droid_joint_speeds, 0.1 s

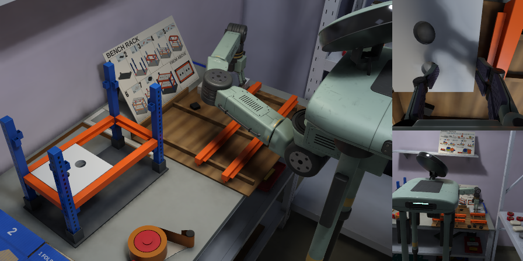R joints 4 98 90 71 83 93 10, 701 -401 57, 0 0 -100, -100 -8 0, 67. Torso joints 616. Base. Camera -3 942 1043, 42 -65 -63, -83 -56 2

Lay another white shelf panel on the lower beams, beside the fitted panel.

[0.00, 0.04, -0.03, -0.01, -0.03, 0.04, 0.00, 0.52, 0.000, 0.000, 0.000, 0.00]
